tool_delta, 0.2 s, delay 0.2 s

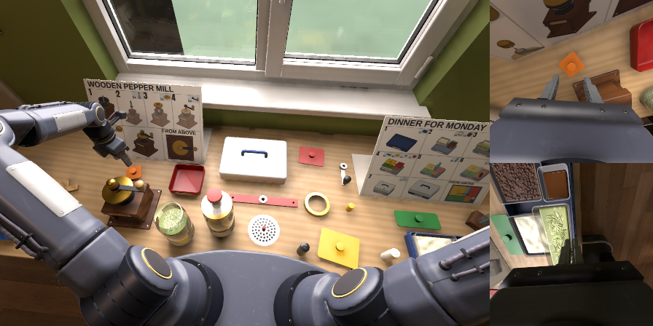R 591 679 57, 1 100 5, -9 5 -99, 2. L -433 693 463, 0 100 0, 86 0 -51, 48. Base. Head 5 57. Camera 798, 0 84 54, 100 0 0

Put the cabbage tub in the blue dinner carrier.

R502503518500500501498 L500500500 B500500500 E501500
